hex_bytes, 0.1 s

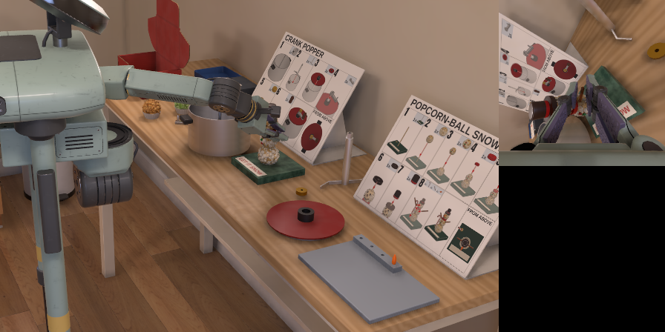R 109 780 1878, 58 60 55, -11 73 -67, 14. Base. Camera 914, 2 42 91, 100 -4 0

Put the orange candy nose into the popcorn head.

811802782800800800E21800800800
